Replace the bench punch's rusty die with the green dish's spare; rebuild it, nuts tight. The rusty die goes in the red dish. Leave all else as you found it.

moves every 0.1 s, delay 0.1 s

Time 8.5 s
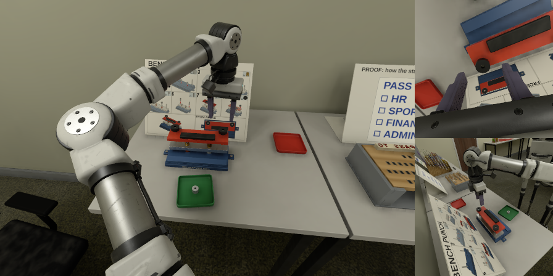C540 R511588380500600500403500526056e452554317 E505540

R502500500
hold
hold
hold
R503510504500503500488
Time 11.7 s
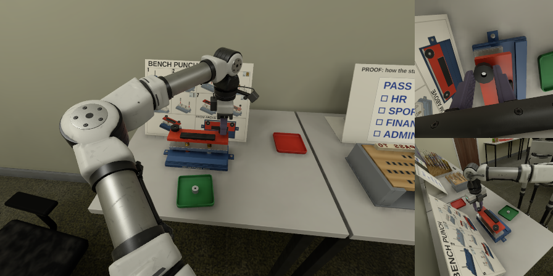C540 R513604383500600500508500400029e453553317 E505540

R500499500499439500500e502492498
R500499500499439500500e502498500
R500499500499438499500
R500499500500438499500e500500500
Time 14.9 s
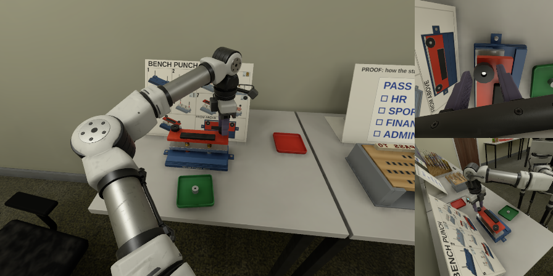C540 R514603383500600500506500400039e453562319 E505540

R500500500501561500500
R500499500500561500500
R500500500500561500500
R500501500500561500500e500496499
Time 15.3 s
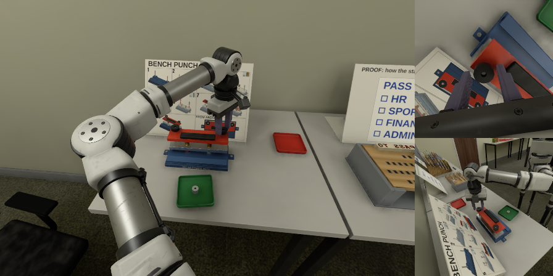C540 R514603383500600500426500433039e453562319 E505540

R500500500501561501500
R500499500501561501500
R500500500500557500483
R500501500500537500500
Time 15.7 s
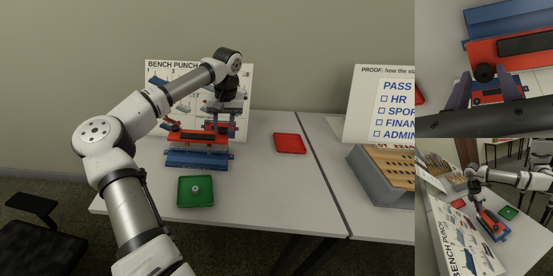C540 R514603383500600500401500515039e453562319 E505540

R500500500500515500500
hold
hold
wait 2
R500500500500499500490
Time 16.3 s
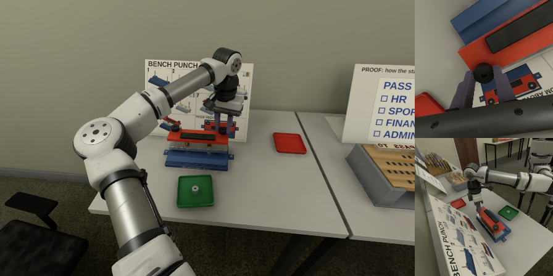C540 R514604383500600500407500537029e453563320 E505540

R500499500500495500500
R500499500500475500500
R500499500500453500500
R500499500500442500500
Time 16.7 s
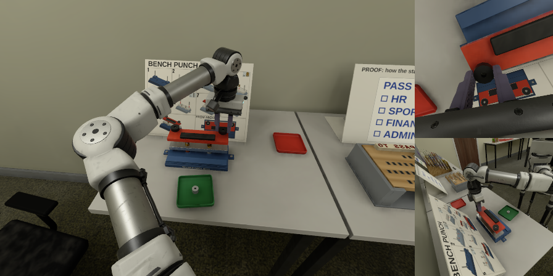C540 R514604383500600500401500513029e453563320 E505540

R500499500500439500500
R500499500500439500500
R500499500500439499500
R500499500500439499500
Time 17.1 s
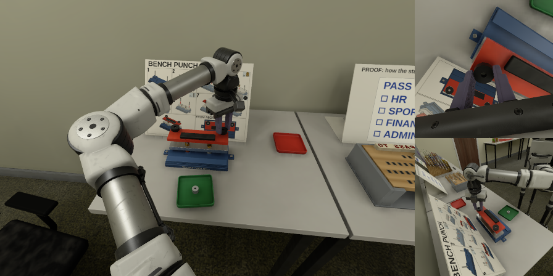C540 R514604383500600500427500432029e453559319 E505540

R500499500499439499500
R500499500500439499500e501487496
R500499500500439500500
R500499500500439500500
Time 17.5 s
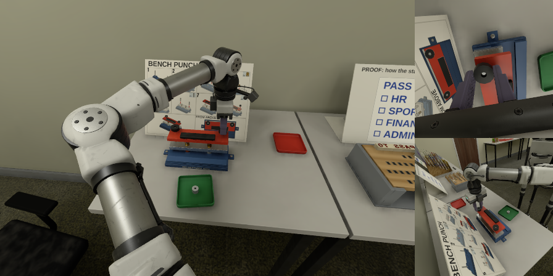C540 R514603383500600500507500400029e453555317 E505540

R500499500500439500500
R500499500499439500500
R500499500499438500500e502496500
R500499500500438500500
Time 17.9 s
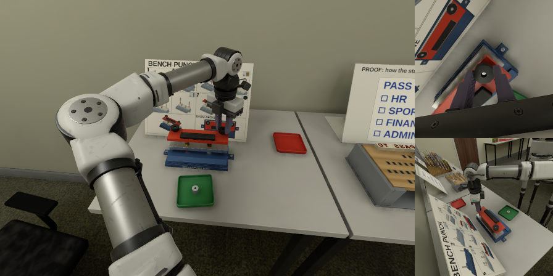C540 R513603383500600500582500443029e454549316 E505540

R500499500500439499500e502494499
R500499500500439499500e500502501
R500499500500439499500
R500499500499439499500e500501501
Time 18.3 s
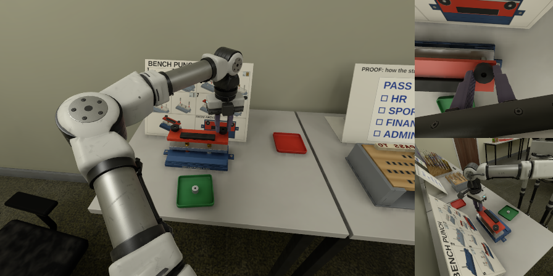C540 R513603383499600500596501529029e454548316 E505540

R500499500499439499500e499505502
R500499500500439499500
R500499500500439500500e500501500
R500499500500439500500e500501500
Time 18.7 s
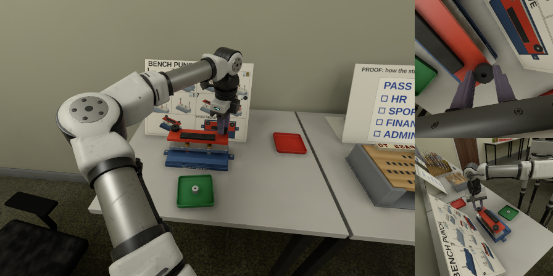C540 R514603383500600500537500593029e454549316 E505540

R500499500500443500515
R500499500500463500510
R500499500500490500500
R500500500500523500500
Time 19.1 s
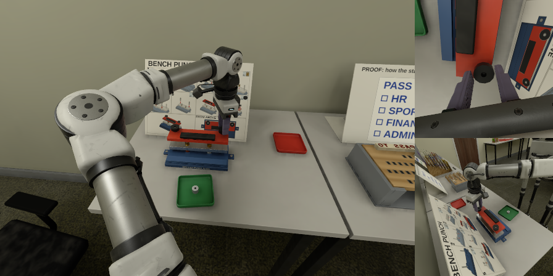C540 R514603383500600500473500596041e455547315 E505540

R500501500500547500500
R500501500500559500500
R500500500500561500500
R500501500500561500500
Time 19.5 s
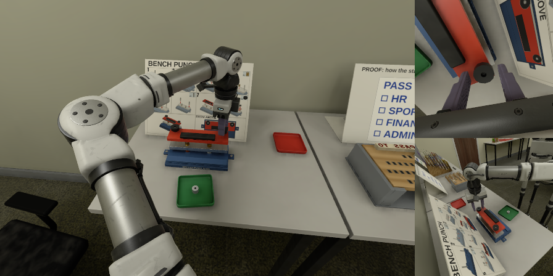C540 R514603383500600500539500592044e454550316 E505540

R500500500501561500500e497515504
R499500500501561500500
R499501500501561500500
R500501500500561500500
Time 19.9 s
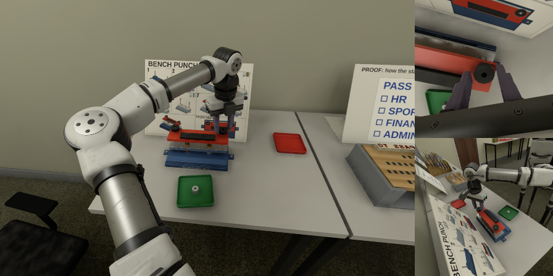C540 R513603383500600500596500527039e453556318 E505540

R500501500500561501500
R500500500501561500500
R500500500501561500500
R500500500500561500500
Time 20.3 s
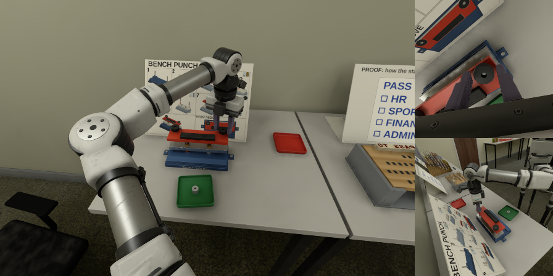C540 R513604383500600500581500442039e453560319 E505540

R501500500500561501500
R500500500500561500500e500497499
R500500500500561500500
R499500500501561500500
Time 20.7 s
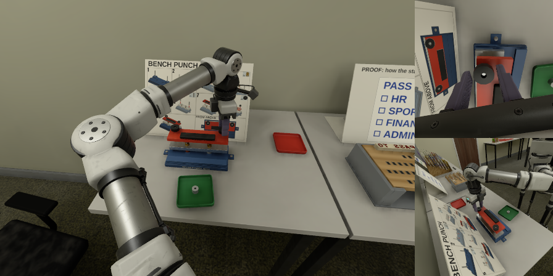C540 R514603383500600500505500400039e453562319 E505540

R500500500501561500500
R500500500500561500500e500500500
R501500500500561500500e501493499
R500500500501561501500
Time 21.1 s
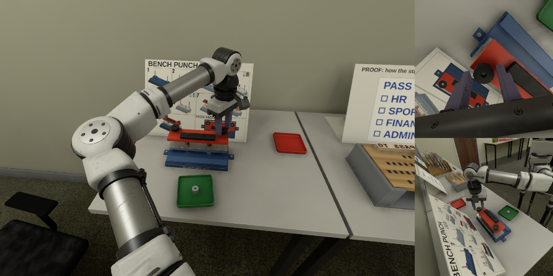C540 R514603383501600500426500433039e452563319 E505540

R499500500501561501500
R500500500500561500500
R500500500500557500483
R500500500500537500500
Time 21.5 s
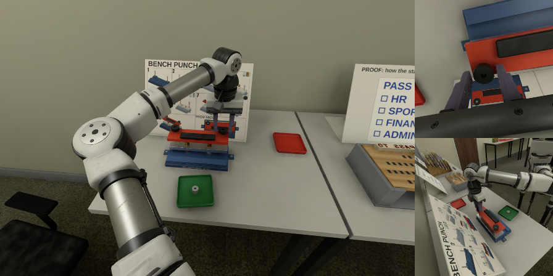C540 R514603383500600500401500516039e453563320 E505540

hold
R500500500500502500500
hold
R500500500
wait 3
R500500500500475500500
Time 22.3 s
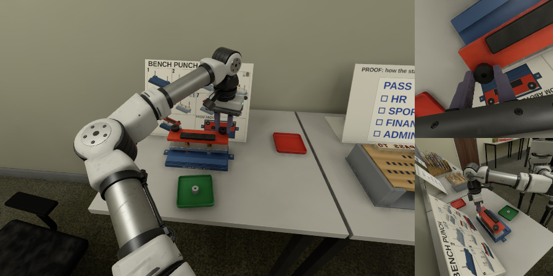C540 R514603383501600500407501537030e453564320 E505540

R500500500500451500500
R500500500500440500500
R500500500499439500500
R500500500499439500500
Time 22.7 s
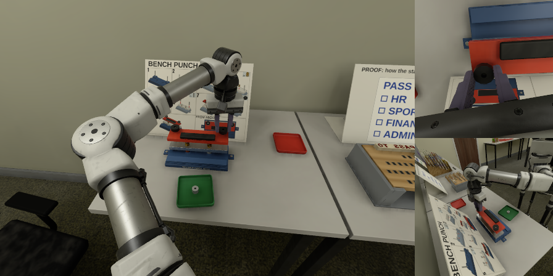C540 R514603383500600500402500481030e452562319 E505540

R500500501499439500500
R500500501499439500500
R500500501499439500500
R500500500500439500500
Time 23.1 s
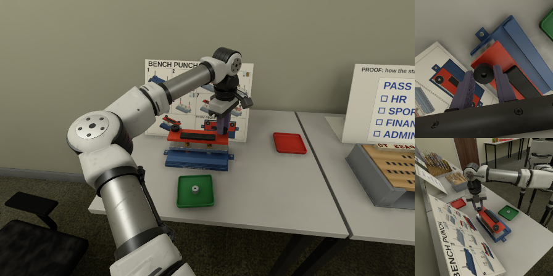C540 R514603383500600500453500412030e453559319 E505540

R500500500499438500500
R500500500499438500500
R500500500499439500500
R500500500500439500500
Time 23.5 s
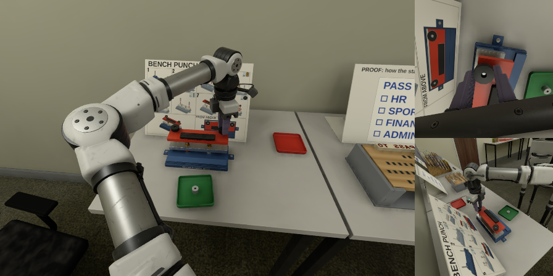C540 R514603383500600500540500408030e453554317 E505540

R500500500500439500500
R500500500500439499500
R500500500499439499500e501499500
R500500500499439499500
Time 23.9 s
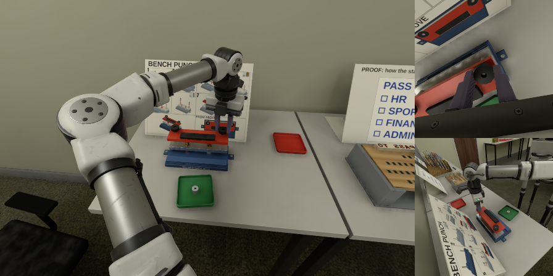C540 R514603383499600500596501474030e454549316 E505540

R500500500500439499490e499503501
R500500500500439500500e499503501
R500500500500439500500
R500500500500439500500e500500500
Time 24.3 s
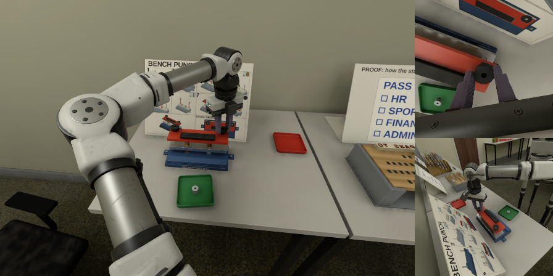C540 R513603383500600500581500559030e454549316 E505540

R500500500500439500500e499503501
R500500500500439499500
R501500500500443499514
R501500500500463500509
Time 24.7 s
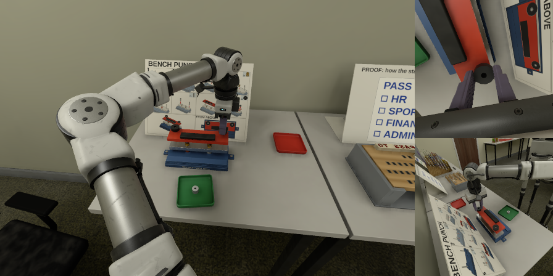C540 R513603383500600500505500600030e454548316 E505540

R501500500499490500500
R500500500500523500500
R500500500500547500500
R500500500500559500500
